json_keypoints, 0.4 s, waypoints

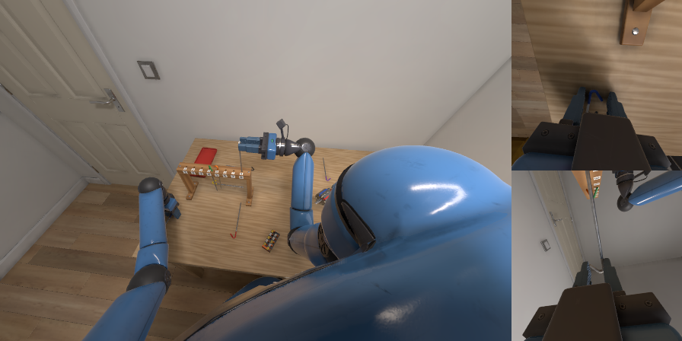R 521 -260 1122, 63 78 0, -78 63 0, 26. L 608 88 792, 0 0 -100, -73 -68 0, 42. Base. Head -33 50. Camera 95 -42 1538, 54 -35 -77, -54 -84 0
{"right": {"points": [445.4, -353.4, 1122.6, 539.0, -274.9, 1122.5, 503.3, -245.8, 1122.3]}, "left": {"points": [608.2, 88.5, 912.0, 585.5, 67.5, 792.0, 631.0, 109.4, 792.0]}, "base": [0.0, 0.0, 0.000], "head": [-0.575, 0.871]}

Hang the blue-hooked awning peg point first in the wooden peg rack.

{"right": {"points": [444.3, -352.6, 1041.0, 527.9, -265.9, 1040.9, 512.4, -253.3, 1040.8]}, "left": {"points": [608.3, 88.5, 911.9, 600.9, 81.3, 791.9, 615.9, 95.2, 791.9]}}
